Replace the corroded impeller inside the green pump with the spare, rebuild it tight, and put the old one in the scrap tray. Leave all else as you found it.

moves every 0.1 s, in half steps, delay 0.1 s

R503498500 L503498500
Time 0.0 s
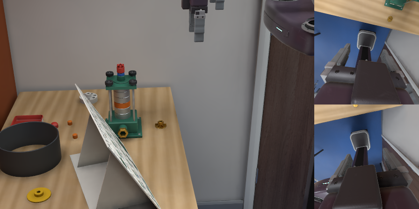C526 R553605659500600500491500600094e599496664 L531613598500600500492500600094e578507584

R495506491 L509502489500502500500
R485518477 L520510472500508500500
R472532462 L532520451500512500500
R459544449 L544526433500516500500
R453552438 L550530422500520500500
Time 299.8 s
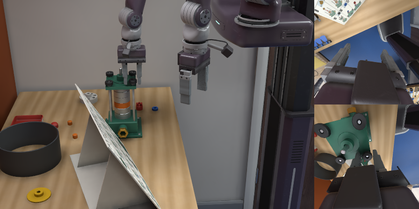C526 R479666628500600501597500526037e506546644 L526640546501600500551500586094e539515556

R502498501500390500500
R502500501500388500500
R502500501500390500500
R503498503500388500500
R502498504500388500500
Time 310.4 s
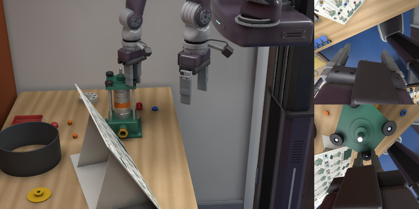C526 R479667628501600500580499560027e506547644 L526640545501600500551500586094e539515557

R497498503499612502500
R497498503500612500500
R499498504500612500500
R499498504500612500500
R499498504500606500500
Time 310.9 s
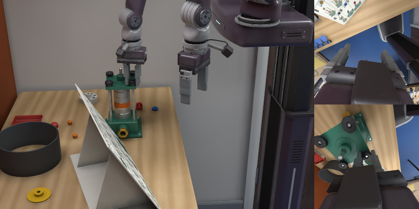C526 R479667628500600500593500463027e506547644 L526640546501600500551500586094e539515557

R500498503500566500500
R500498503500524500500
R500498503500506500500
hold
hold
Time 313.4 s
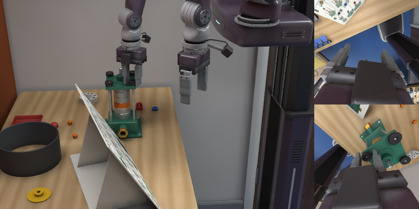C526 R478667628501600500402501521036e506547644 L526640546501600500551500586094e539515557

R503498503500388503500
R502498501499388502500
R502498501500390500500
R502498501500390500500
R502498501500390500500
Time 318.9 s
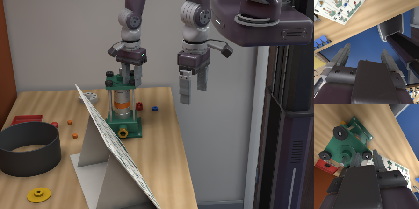C526 R478667628500600500587500450038e505547644 L526640546501600500551500586094e539516557

R503474503499498502500
R503452505500494500500
R502438517500482500500
R502438533500472500503
R499452558500466500500
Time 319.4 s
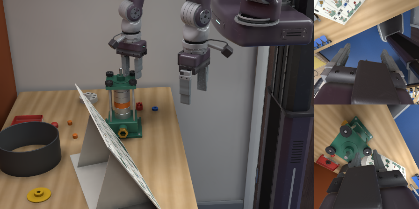C526 R478657630499600500591500458038e508536647 L526640546501600500551500586094e539516557

R495474581501464498500
R497500583501468498500
R497518570501470498500
R499528543502476501500
R502528520502484501500
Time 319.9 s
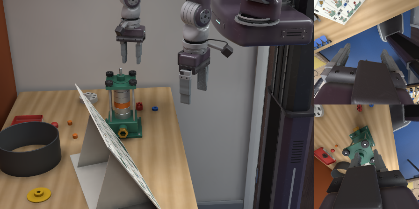C526 R477655648500600499599500486041e505535658 L526640546501600500551500586094e539516557

R502518507
R502508504500498500500
R503502503500498500500
R503500503
hold
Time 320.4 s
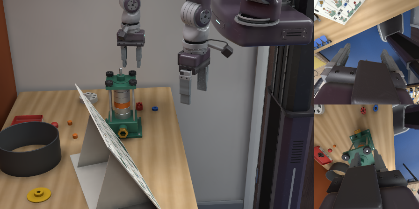C526 R477659649500600500600500492041e504537658 L526640546501600500551500586094e539516557

hold
hold
R502516501
R503534503
R505538504
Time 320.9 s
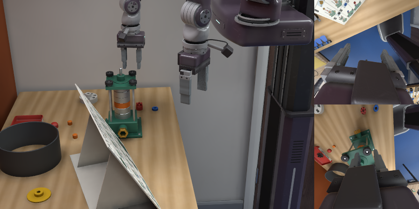C526 R477662649500600500600500492041e503540658 L526640546501600500551500586094e539516557

R503528503
R502516501
hold
hold
R503498503500500500460
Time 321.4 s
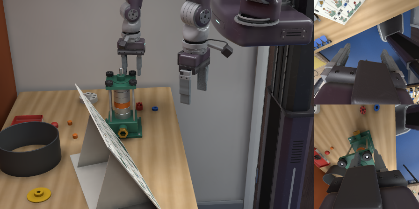C526 R478667649500600500600500492041e502544657 L526640546501600500551500586094e539516557

hold
hold
hold
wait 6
R502498504500534500500
R502498504500568500500
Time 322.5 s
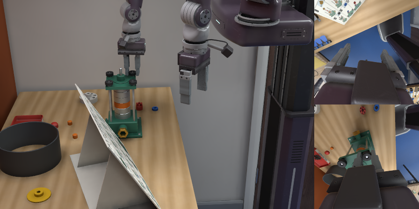C526 R478667649500600500599500483027e502544657 L526640546501600500551500586094e539516557

R500498503500580500500
R500498503500582500500
R500500503500582500500
R500500503500570500510
R499500504500506500509
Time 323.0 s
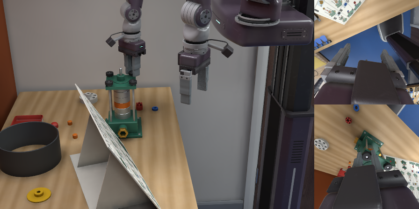C526 R478667649500600500564500423038e501544657 L526640546501600500551500586094e539516557

R502498504500438500500
R503498503499402502500
R504498501500404500483
R503498503500452500500
R500498503500504500500
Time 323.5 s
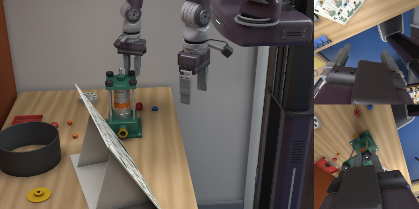C526 R478667650500600500597500474028e502544657 L526640546501600500551500586094e539516557

R500498503500518500500
hold
hold
R500498500499502502511
hold
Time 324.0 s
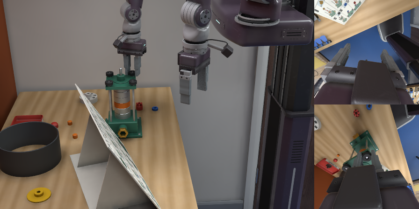C526 R478667650500600500594500467033e502544657 L526640546501600500551500586094e539516557

R500498500500502500500
hold
R503494503
R503476503500498500500
R503458503500496500500
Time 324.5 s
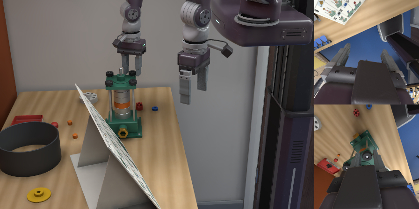C526 R478665650500600500594500467039e502542658 L526640546501600500551500586094e539516557

R506456508500488500500
R513464516500480500506
R524486530500474500500
R533508542500470500500
R536534548500468500500
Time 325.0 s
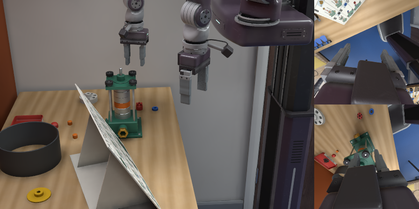C526 R482659655500600500599500486045e505535662 L526640546501600500551500586094e539516557

R536554545500466500500
R533566542500466500500
R528570538500466500500
R528574536502464501500
R529574534502464501500
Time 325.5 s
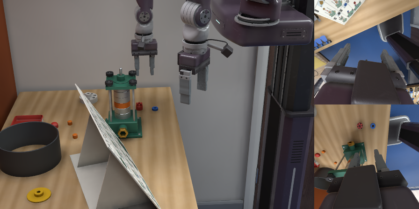C526 R490676665500600500598500517045e500549667 L526640546501600500551500586094e539516557

R529574534500464500500
R528572536500466500500
R528572536500466503500
R526572534500466503500
R523572529500466500500
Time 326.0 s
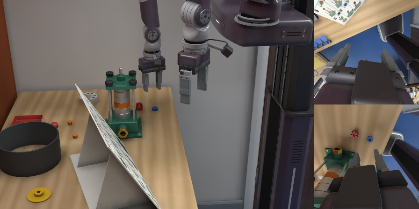C526 R497696674500600500588500548045e497569674 L526640546501600500551500586094e539516557

R516566521500468500500
R511552512502476501500
R506534505500486503500
R502516501500492503500
hold
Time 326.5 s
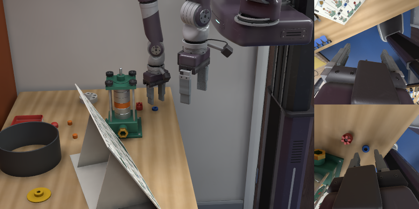C526 R500709677500600500577500564045e498581677 L526640546501600500551500586094e539516557

R502500501500500500500
hold
hold
hold
R496518505500500500494e495520503
R492536509e494538508 Le495500496
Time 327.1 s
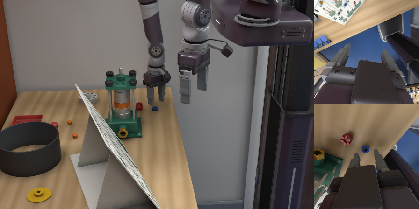C526 R499709677500600500577500564045e498583677 L526640546501600500551500586094e540516557

R494538508
R497528503
R503518500
hold
hold
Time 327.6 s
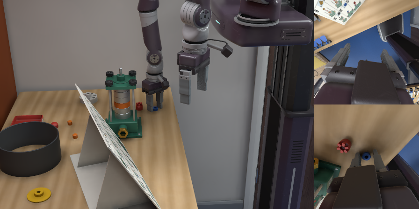C526 R498717678500600500577500564039e498590678 L526640546501600500551500586094e539515556

R502498501
hold
R502500501500500500461
hold
hold
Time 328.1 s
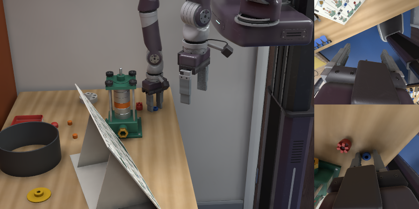C526 R498717678500600500577500564025e498590678 L526640546501600500551500586094e539515556

hold
hold
hold
R502478501
R500454500500498500500
R498434496500490500500
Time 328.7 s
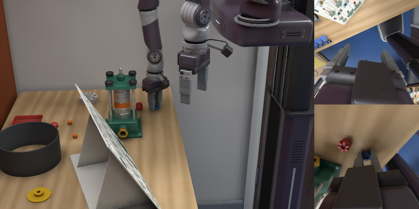C526 R498713678500600500576500565025e497585678 L526640546501600500551500586094e539515556

R494422492500482500500
R487412481500474500500
R477406471500470500500
R474406466500470497500
R474408466500470497500
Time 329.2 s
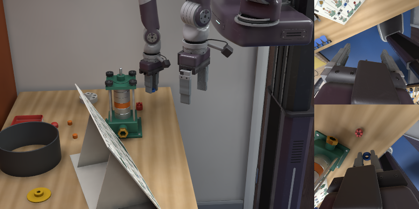C526 R494690673500600500560500580025e497562673 L526640546501600500551500586094e539515556

R471408466500470500500
R472406464500468500500
R475406464500468497500
R472406462498468499500
R464416455498468499500
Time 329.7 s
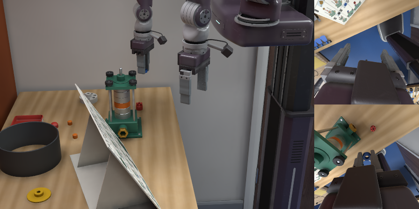C526 R486666663500600500535500594025e502540666 L526640546501600500551500586094e539515556

R458426447500466500500
R448438437500466500500
R444456429500466500500
R441472426500468500500
R445486432498472499500
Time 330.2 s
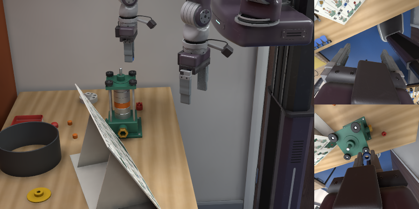C526 R472652647500600501505499600025e505534658 L526640546501600500551500586094e539515556

R458494447497478500500
R474498466499486502500
R487498484499492502500
R497498495
hold
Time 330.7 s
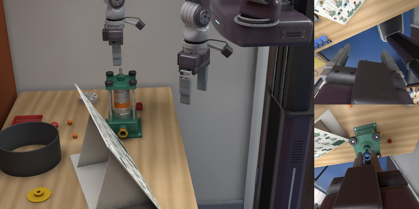C526 R465652638500600500493500600025e503538654 L526640546501600500551500586094e539515556

R502498501
hold
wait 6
R510506503
R517516504
R516518503
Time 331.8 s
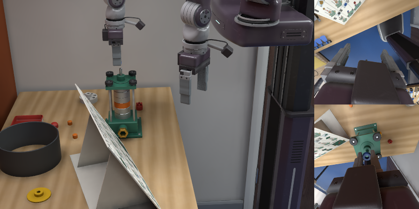C526 R466653638500600500493500600025e503538653 L526640546501600500551500586094e539515556

R509514502
R503514503
R500516503
R500524503
R502528501
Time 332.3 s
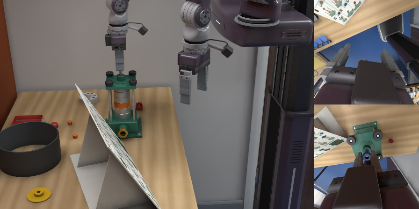C526 R467658638500600500493500600025e502542653 L526640546501600500551500586094e539515556

R503526503
R502518501
hold
hold
hold
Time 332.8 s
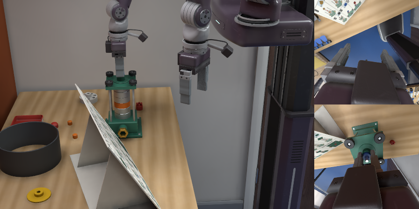C526 R467662638500600500493500600025e501545652 L526640546501600500551500586094e539515556

R503502503500500500511
hold
hold
hold
R503492503
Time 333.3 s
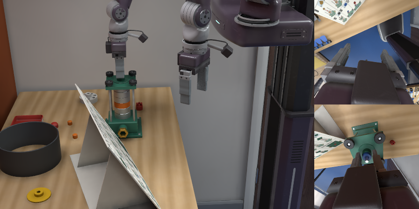C526 R467663638500600500493500600036e501546652 L526640546501600500551500586094e539515556

R502472504
R504452508
R511448527
R522456549500500500511
R532474575
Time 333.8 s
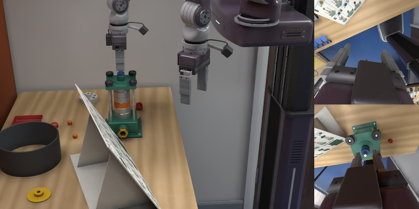C526 R469654642500600500493500600036e504536656 L526640545501600500551500586094e539515556

R537494594
R539516601
R540534597
R534560582
R528582564
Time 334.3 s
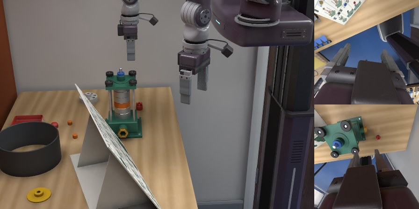C526 R478657665500600499493501600047e503536670 L526640546501600500551500586094e539515556

R520596548
R515604538
R513606531
R513606529
R511602527
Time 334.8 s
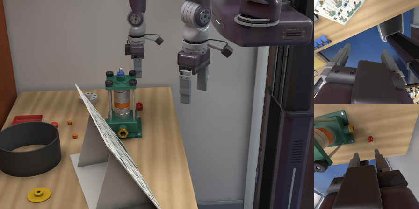C526 R482683676501600499493501600047e495560677 L526640546501600500551500586094e539515556

R512594523
R509574515
R505550507
R502526501
R502510501
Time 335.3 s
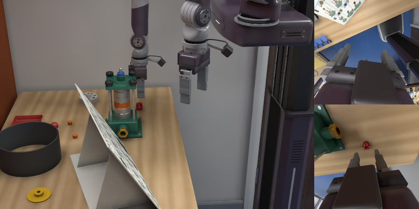C526 R484703680501600500493500600047e495577680 L526640546501600500551500586094e539515556

hold
hold
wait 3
R501498498
hold
hold
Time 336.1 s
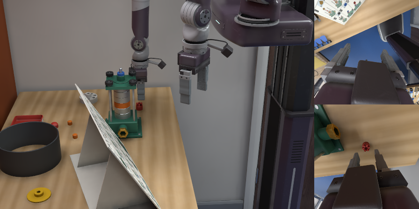C526 R484704679500600500493500600047e495577679 L526640546501600500551500586094e539515556

hold
R493516499500500500494
R486534499
R491546498
R497548500
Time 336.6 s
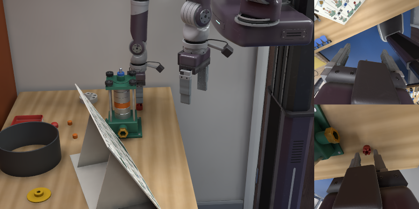C526 R482710679501600500493500600041e495584679 L526640546501600500551500586094e539515556

R502538501
R504526501
R502510501
R500502500
hold
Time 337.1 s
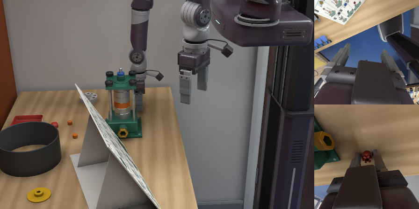C526 R482716679500600500493500600041e496590679 L526640546501600500551500586094e539515556

R503500500
R503500500500500500460
hold
R502498501
hold
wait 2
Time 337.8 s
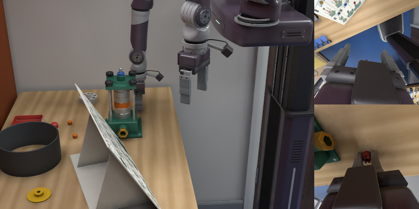C526 R482716679500600500493500600027e496590679 L526640546501600500551500586094e539515556

R502476501
R503452500
R498428496
R498416490
R492406478
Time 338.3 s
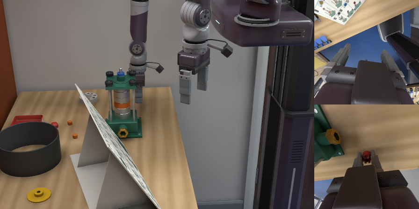C526 R481703678500600500493500600027e494576678 L526640546501600500551500586094e539515556

R489402466
R485398462
R483400460
R483400460
R484398459
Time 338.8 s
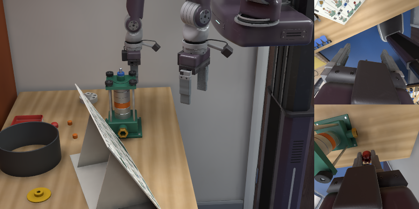C526 R477677668500600500493500600027e497552671 L526640546501600500551500586094e539515556

R484402456
R482406449
R475418436
R470434423
R466454415
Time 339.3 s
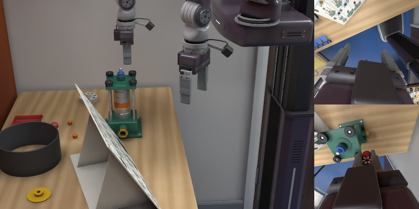C526 R471655653500600501493499600027e503536662 L526640546501600500551500586094e539515556

R466472415
R472488433
R481494456
R492496478
R498498493
